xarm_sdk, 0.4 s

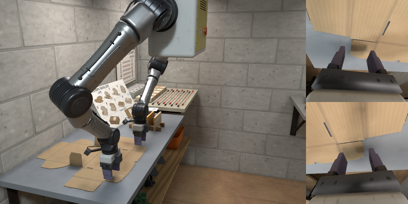R 251 -170 41, 0 6 -100, 1 -100 -6, 60. L 248 178 42, 0 -6 -100, 1 -100 6, 60. Base. Camera -247 1085 639, 31 -91 -27, -95 -32 -1
right.set_servo_cartesian([250.6, -169.8, 41.0, -176.4, 0.0, 0.7])
right.set_gripper_position(543)
left.set_servo_cartesian([248.3, 177.7, 41.6, 176.5, -0.1, 0.4])
left.set_gripper_position(543)
base.move(0.0, 0.0, 0.0)

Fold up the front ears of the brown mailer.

right.set_servo_cartesian([252.2, -167.4, 21.9, -176.4, 0.0, 0.7])
left.set_servo_cartesian([247.3, 174.9, 22.4, 176.5, -0.1, 0.9])
